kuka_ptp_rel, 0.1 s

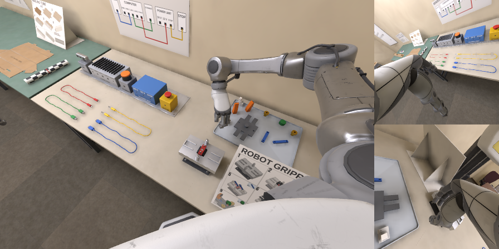R joints 62 58 -83 77 -68 94 38, 503 -306 146, -2 0 -100, -98 19 2, 37, tips 14 24 134, 26 77 135, 7 78 136, -11 44 71. L joints 3 77 9 144 62 -85 51, 473 399 373, 0 0 -100, -100 0 0, 104, tips 9 10 133, 25 -112 135, 6 -113 135, -11 -113 131. Torso joints 838. Base. Camera 125 -22 727, 56 -18 -81, -30 -95 0

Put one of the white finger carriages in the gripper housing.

R: PTP_REL {A1 -1.52, A2 0.70, A3 1.08, A4 -4.06, A5 2.71, A6 -1.69, A7 2.33}
R: GRIP(37.1)
